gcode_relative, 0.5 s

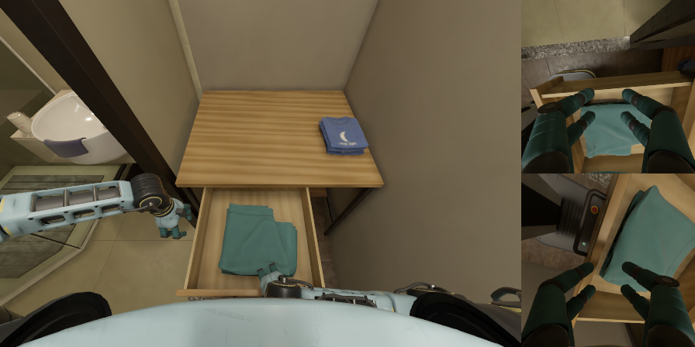R 168 -33 184, 21 4 -98, 90 37 21, 37, tips 18 -26 131, 19 26 131, -19 26 131, -19 -27 131. L 339 265 222, 0 0 -100, 99 -10 0, 36, tips 18 26 131, 19 -26 131, -19 -27 131, -19 27 131. Base. Head 0 55. Camera 124 1 827, 57 0 -82, 0 -100 0

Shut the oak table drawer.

T1 G91 G1 X-25.6 Y6.3 Z-4.7 A-5.3 B-2.0 C15.4 S36.7
T2 G91 G1 X0.0 Y0.0 Z0.0 A0.0 B0.0 C0.0 S35.5
